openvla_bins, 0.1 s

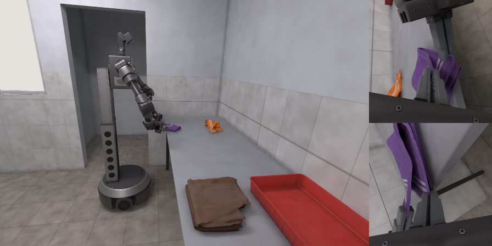R -210 66 1813, 41 23 88, -26 96 -12, 3. L -213 12 1840, 70 63 -34, -41 74 53, 4. Base. Camera 638, 4 -95 -30

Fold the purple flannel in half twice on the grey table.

128 126 127 128 128 128 7 128 128 128 128 128 128 12 128 128 128
